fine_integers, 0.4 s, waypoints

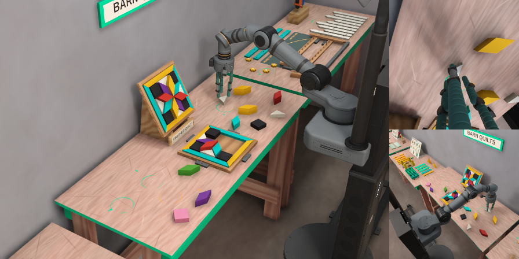R 695 -127 51, 0 0 -100, -27 -96 0, 44. Base. Camera -423 1917 1377, 44 -70 -55, -85 -53 0
69489,-12714,5073,-31112,4223,-58,4424,0,0,0

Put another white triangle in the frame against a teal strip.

69326,-12495,2960,-31115,4228,-64,2623,-1,0,0
